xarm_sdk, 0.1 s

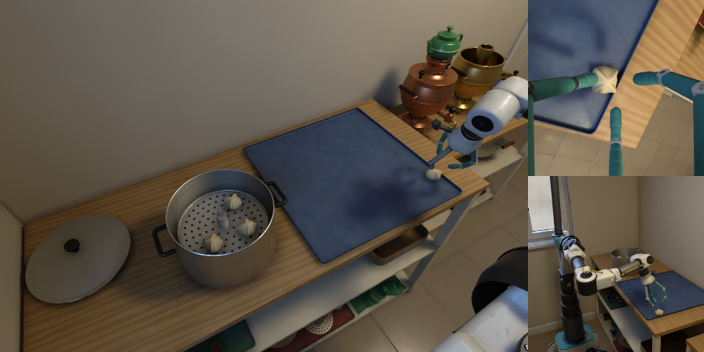R 428 -562 82, 30 -28 -91, -11 -96 26, 49, tips 0 -31 199, 27 15 199, -26 15 199. Base. Camera 72 262 799, 61 -33 -72, -51 -86 -4
arm.set_servo_cartesian([427.6, -562.4, 81.9, 164.3, -18.6, -1.2])
arm.set_gripper_position(236)
arm.move_thumb(0.0, -31.4, 198.8)
arm.move_index(26.5, 15.1, 198.6)
arm.move_middle(-26.1, 14.8, 198.9)
base.move(0.0, 0.0, 0.0)

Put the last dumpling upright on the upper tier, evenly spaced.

arm.set_servo_cartesian([430.2, -564.6, 69.7, 172.3, -11.6, -2.8])
arm.set_gripper_position(237)
arm.move_thumb(0.0, -31.4, 199.8)
arm.move_index(27.5, 16.1, 199.6)
arm.move_middle(-28.1, 15.8, 199.9)
base.move(0.0, -0.1, 0.0)
